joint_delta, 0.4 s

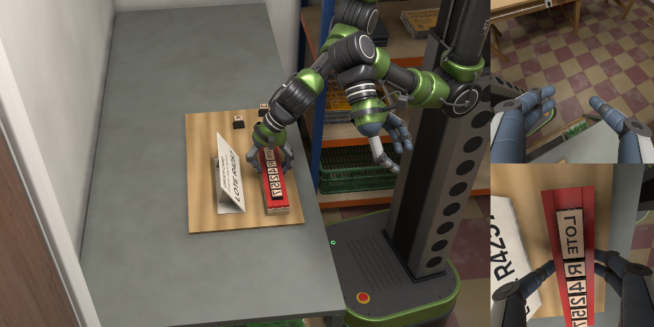R joints -40 11 74 -32 -62 -118, 486 64 48, -2 4 -100, -98 19 2, 49, tips 0 -30 143, 12 36 146, -12 36 146. L joints 6 -5 132 127 106 2, 317 389 321, -49 39 -78, 67 74 -5, 50, tips 0 34 145, 12 -33 147, -12 -32 147. Torso joints 837. Base. Camera 864 1147 1116, -20 -71 -68, -96 29 -2

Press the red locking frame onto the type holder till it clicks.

R495492526500482494485t500538483i500464489m500464489 L500499505499501498499t500500501i500500500m500500500 B500500500
